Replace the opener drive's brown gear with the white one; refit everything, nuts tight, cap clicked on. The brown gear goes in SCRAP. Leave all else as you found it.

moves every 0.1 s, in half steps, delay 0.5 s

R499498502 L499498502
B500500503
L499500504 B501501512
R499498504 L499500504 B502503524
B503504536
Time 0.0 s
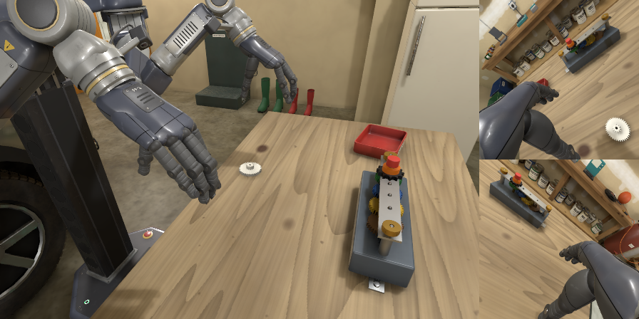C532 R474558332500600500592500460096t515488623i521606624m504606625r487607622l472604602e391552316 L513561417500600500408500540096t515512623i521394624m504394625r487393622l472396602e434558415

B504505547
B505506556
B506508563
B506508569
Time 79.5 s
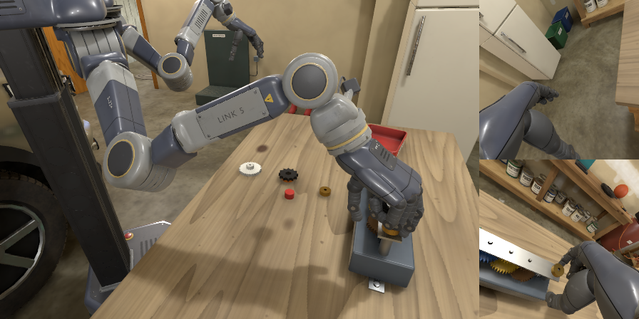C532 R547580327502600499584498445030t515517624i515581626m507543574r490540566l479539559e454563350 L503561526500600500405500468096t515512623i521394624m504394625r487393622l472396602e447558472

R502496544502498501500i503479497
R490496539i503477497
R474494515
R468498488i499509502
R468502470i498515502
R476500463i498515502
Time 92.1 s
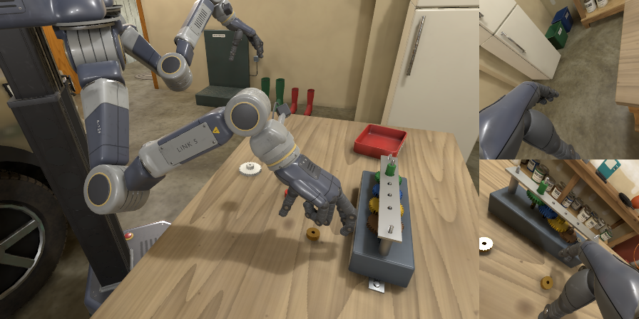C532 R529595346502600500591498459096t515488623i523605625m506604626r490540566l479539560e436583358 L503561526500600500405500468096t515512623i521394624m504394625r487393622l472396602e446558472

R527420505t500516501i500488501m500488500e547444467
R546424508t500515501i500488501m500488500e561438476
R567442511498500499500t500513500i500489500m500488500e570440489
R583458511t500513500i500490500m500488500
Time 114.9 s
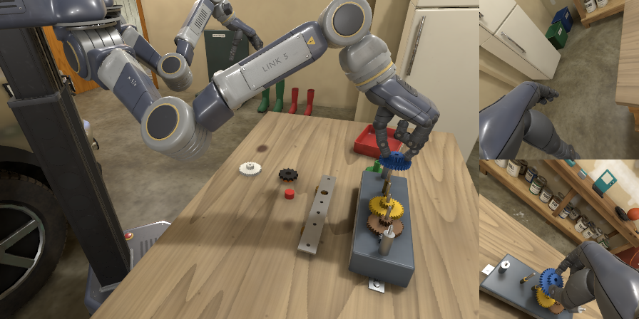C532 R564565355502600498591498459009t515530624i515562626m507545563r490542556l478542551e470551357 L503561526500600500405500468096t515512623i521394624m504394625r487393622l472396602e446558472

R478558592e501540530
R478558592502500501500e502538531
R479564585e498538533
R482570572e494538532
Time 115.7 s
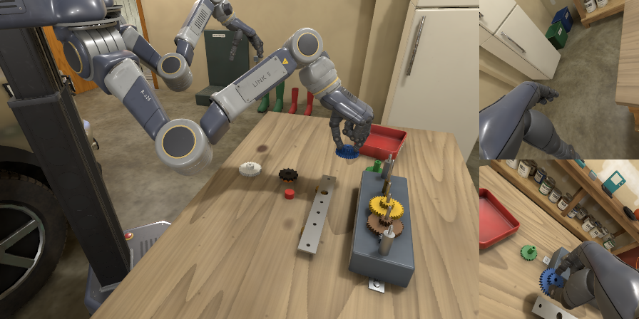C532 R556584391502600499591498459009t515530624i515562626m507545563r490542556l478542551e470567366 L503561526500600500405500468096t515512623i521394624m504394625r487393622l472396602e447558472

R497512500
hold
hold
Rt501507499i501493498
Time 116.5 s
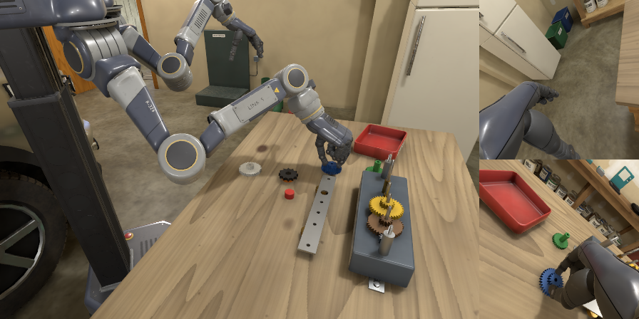C532 R554602402502600499591498459009t515530624i515562626m507545563r490542556l478542551e466576371 L503561527500600500405500468096t515512623i521394624m504394625r487393622l472396602e446558472

Rt500498500
Ri500501500
hold
R497496500
R497484500
R499468502i500502500m500499502r500499502l500499501
R499442502t501501500m500499506r500499504l500498504
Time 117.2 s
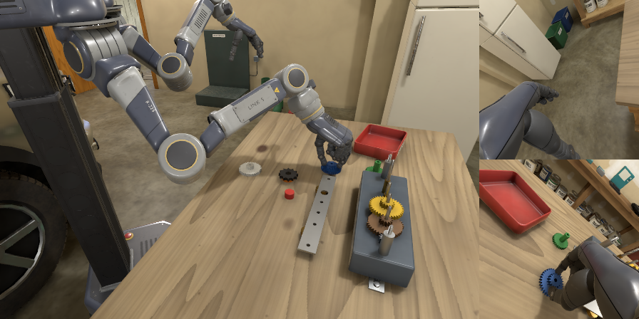C532 R554602402502600499591498459013t515527624i515565626m507545563r490542556l478542551e466576371 L503561526500600500405500468096t515512623i521394624m504394625r487393622l472396602e446558472

R497416500m499499508l501497504e531458492
R498402490m499499507r500499506l501499505e533448486
R501402474t500500501m500499504e529448485
R504416450m500500502r500499505l500500502e516456479
R506434426m500500502r500500502l500500502e501464472
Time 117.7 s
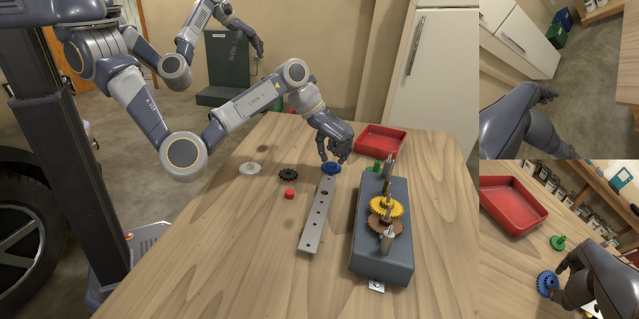C532 R554598402502600499591498459014t515527624i515566626m507544564r490542557l478541551e467575371 L503561526500600500405500468096t515512623i521394624m504394625r487393622l472396602e446558472

R508458409i500499500r500500502e488474468
R509476402m500501502l501500502e482482469
R510484400r500500501e481486470
R510486400e483486474
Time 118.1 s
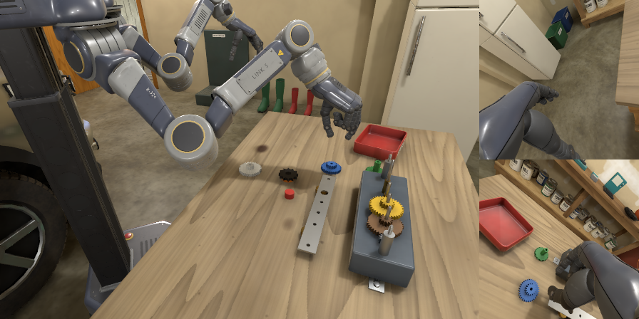C532 R555577398502600499591498459013t515527624i515568626m506542571r490540563l478540557e473565368 L503561527500600500405500468096t515512623i521394624m504394625r487393622l472396602e446558472

R510484400498500499500l500500501e486482477
R509488399e487480478
R508506406e488490484
R506530420e487504491
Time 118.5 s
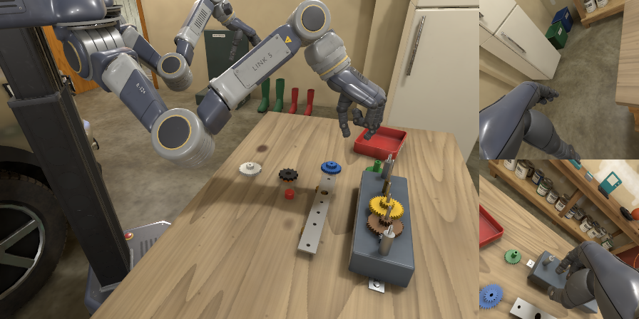C532 R557570378502600499591498459013t515527625i515567626m506543573r490540566l479539559e471559361 L503561526500600500405500468096t515512623i521394624m504394625r487393622l472396602e446558472

R504552450e486520498
R501560480e486528504
R497556497
R496550502
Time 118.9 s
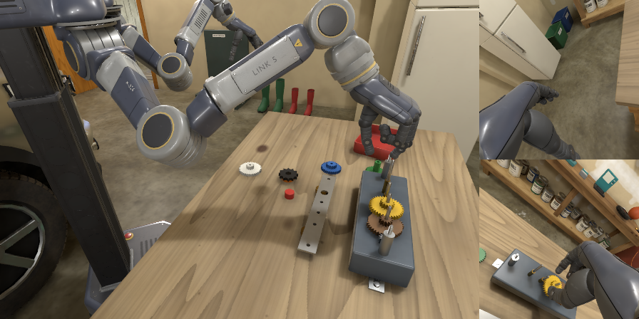C532 R560567355502600499591498459013t515527625i515567626m506544574r490540566l479539560e467555356 L503561526500600500405500468096t515512623i521394624m504394625r487393622l472396602e446558472

R497536503
R497522503
R499508502
hold
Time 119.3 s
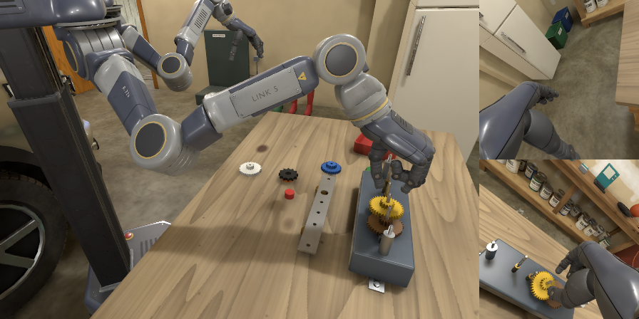C532 R561579346502600499591498459013t515527625i515567626m506544574r490540566l478539560e464558355 L503561526500600500405500468096t515512623i521394624m504394625r487393622l472396602e446558472

hold
Rt500504500i500497500
Rt500506500i500494500
Rt500506500
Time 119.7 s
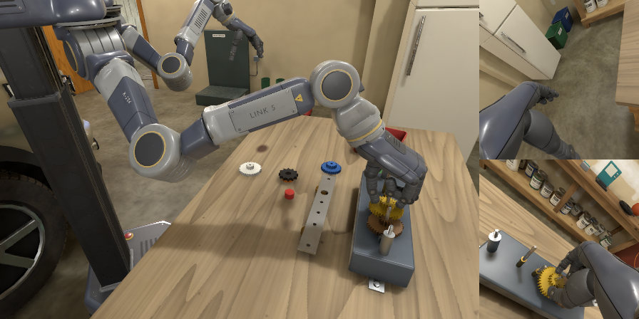C532 R561586346502600499591498459013t515527625i515567626m506544574r490540566l478539560e462563356 L503561526500600500405500468096t515512623i521394624m504394625r487393622l472396602e446558472

Rt500506500i501494500
Rt500503499i500497499
Rt500507498i501493498m500500499r500500499l500500499
Rt500510496i501490496m500500497r500500497l501500497
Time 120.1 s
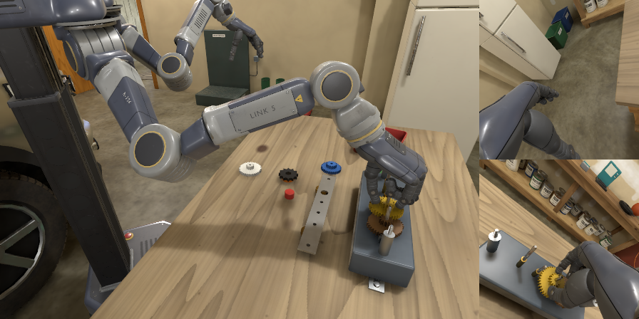C532 R561586346502600499591498459011t515528625i515566626m506544574r490540566l478539560e462563356 L503561526500600500405500468096t515512623i521394624m504394625r487393622l472396602e446558472

Rt501510497
Rt501511497m500500497r500500497
Rm500500497r500500497l501500498
Rm500500497l501500498
hold
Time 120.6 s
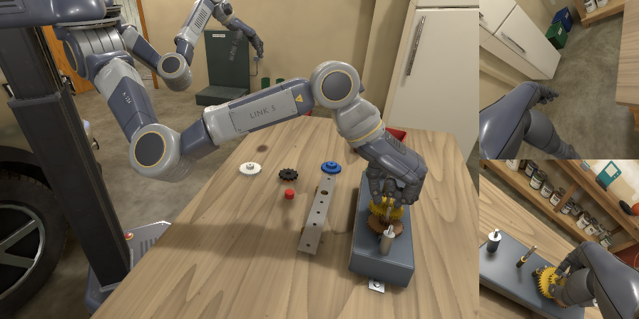C532 R561586346502600499591498459006t515531625i515562626m506544574r490540566l478539559e462563356 L503561526500600500405500468096t515512623i521394624m504394625r487393622l472396602e446558472

R496488502m500500497r500500497l500500498
R496474502
R499460502
R499452502m500500497r500501498l500501498
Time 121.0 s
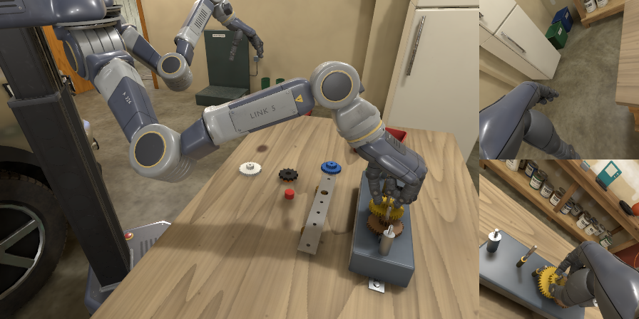C532 R561586346502600499591498459006t515532625i515561625m507544570r490540562l479539556e462563356 L503561526500600500405500468096t515512623i521394624m504394625r487393622l472396602e446558472

R496450502
R497448500
R491446486m500501498r500501499l500501499e506468487
R479446466e496468480
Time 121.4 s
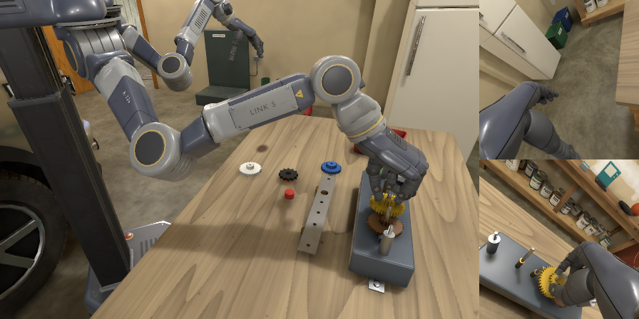C532 R561583346502600499591498459006t515532624i515562625m507544567r490540559l479539554e463562356 L503561526500600500405500468096t515512623i521394624m504394625r487393622l472396602e446558472

R463464439e480482477
R453490420r499501499l500501499e467498477
R448508410e460506476
R448512410
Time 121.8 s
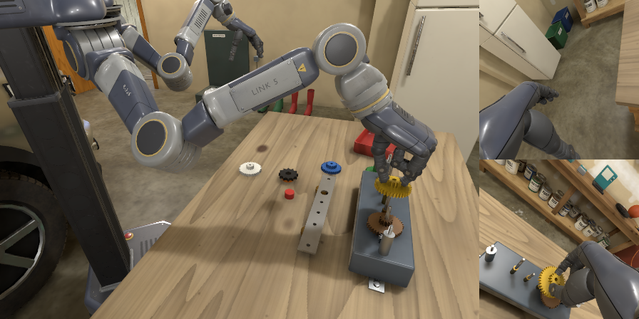C532 R561572346502600499591498459006t515532625i515562625m507544564r490541558l479540552e465557355 L503561526500600500405500468096t515512623i521394624m504394625r487393622l472396602e446558472

R450520414
R453534420
R461556432
R470578450
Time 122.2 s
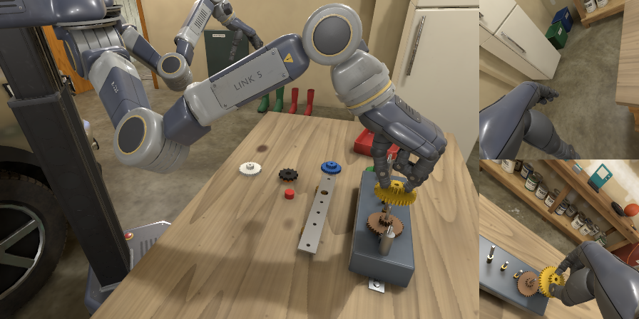C532 R553567331502600499591498459006t515532625i515562625m507545563r490542556l478542551e461554350 L503561526500600500405500468096t515512623i521394624m504394625r487393622l472396602e446558472

R481592473
R491596489e483540514
R497580500
R499558502
